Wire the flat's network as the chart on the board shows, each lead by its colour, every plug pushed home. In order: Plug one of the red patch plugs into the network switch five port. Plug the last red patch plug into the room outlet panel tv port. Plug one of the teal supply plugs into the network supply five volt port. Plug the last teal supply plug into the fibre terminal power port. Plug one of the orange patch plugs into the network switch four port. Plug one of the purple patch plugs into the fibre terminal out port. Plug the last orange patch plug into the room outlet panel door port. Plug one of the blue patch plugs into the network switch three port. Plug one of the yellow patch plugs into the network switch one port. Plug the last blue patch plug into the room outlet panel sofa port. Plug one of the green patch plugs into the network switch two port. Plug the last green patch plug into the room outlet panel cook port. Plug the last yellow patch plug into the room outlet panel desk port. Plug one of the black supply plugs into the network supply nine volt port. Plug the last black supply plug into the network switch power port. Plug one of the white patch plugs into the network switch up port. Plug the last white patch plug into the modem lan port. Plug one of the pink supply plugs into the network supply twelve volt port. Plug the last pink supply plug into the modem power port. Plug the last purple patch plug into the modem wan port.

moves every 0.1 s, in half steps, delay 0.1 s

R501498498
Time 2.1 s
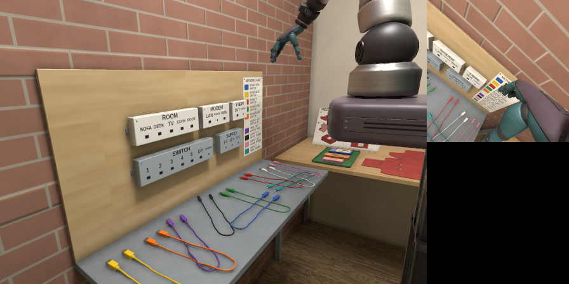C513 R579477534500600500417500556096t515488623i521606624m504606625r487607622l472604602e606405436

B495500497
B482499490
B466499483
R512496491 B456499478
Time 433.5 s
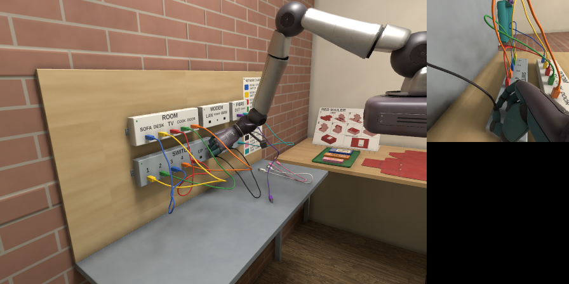C513 R496571490439567543442501418002t518534607i518556609m507545563r490543556l478541551e563454461

hold
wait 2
R497496501
R496494503
R494494504
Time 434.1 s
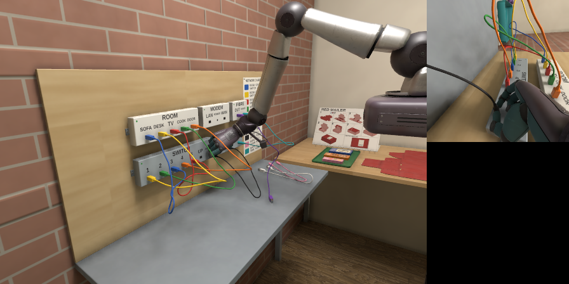C513 R495571490439567543442501418002t518534607i518556609m507545563r490543556l478541551e563454461

R493494505
R490496506
R492498507
R489498508
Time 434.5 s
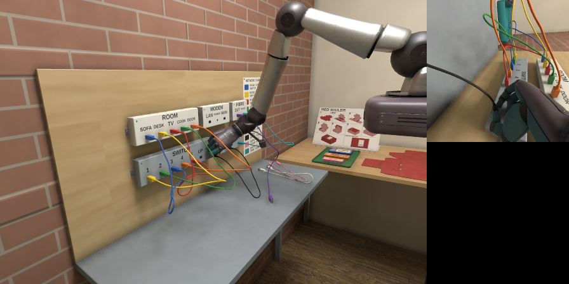C513 R495570490440567543442501418002t518534607i519556608m507545563r490543556l478541551e563454461

hold
hold
hold
hold
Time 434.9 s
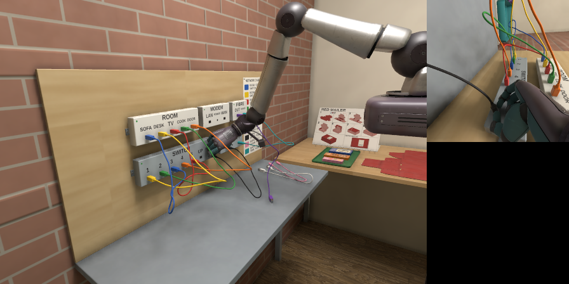C513 R494570491440567543443501418002t517534607i519556607m507545563r490543556l478541551e563454461

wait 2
R499500502t500511494i502489493
Rt500503499i501497499
R503500499t500498500i499501500
R505500498t501496500i497503499
R508500497499502502500t501493500i498508499m500500501r500500501l500500501
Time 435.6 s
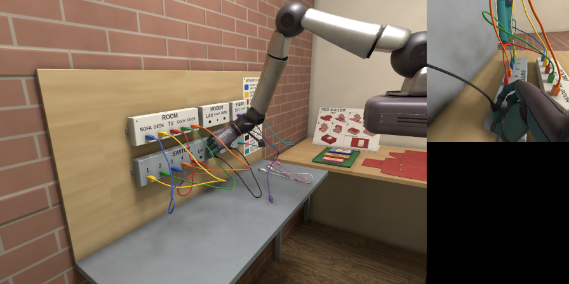C513 R494570491439567543442501418002t517533607i520556608m507545563r490543556l478541551e563454461

R512500494499504502500t500494501i498509500m500499505r500498504l500500503
R519502489499506502500t500498500m500500506r500499504l500499503
R526506484500506500500t500501500m500500506r500498506l501498505
R529510481500506500500m499500505l500499503
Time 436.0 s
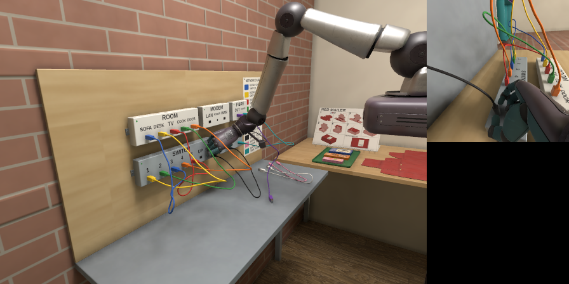C513 R495570490440567544441500419013t517527607i518565607m507544567r490541559l478541554e563454461

R531510482500506500500m499499504r500500504l500500503
R525508485m500499503r500500502l500500502
Rr500500502
Rm500500501r500500502
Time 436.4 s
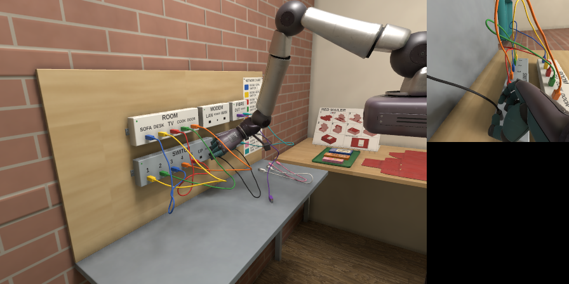C513 R499572487441567546439500421012t517528607i517566607m506544573r490541564l478540558e563453460

Rl501500501
hold
hold
R503498504t500505499i500495500l500499501
R502496505
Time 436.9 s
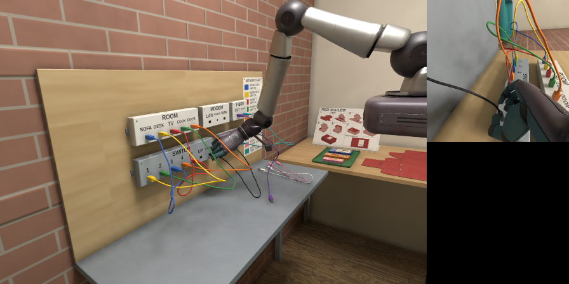C513 R500572487441567546438500421010t517529607i517565608m506544574r490541566l479539559e563453460

Rt500504500
Ri501495500
Rt500501500
R502498501t500502500i500495500
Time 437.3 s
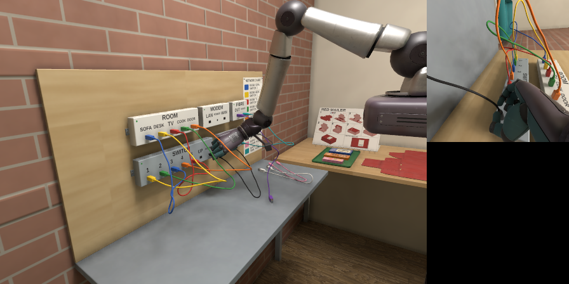C513 R500572488441567546438500421003t517533607i519559608m506544574r490541566l479539560e563453461

R501498503t500503500i500495500
Rt500503500i500495500
R501498503t500503500i501495500
Rt500503500i500501500
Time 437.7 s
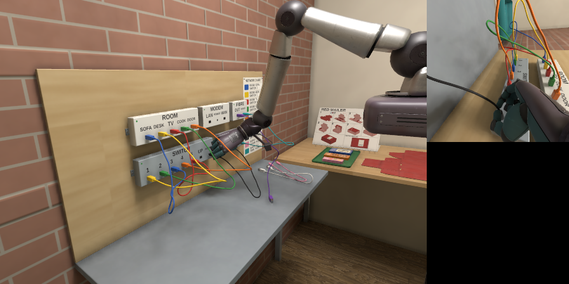C513 R499572488441567546438500421000t517536607i519554608m506544574r490541566l479539560e563453461

Rt500501500
Rt500505497i501493496m500500499r500500499l500501499
Rt501511493i502486492m500500497r500500497l501500497
Rt502515490i504482489l501500497
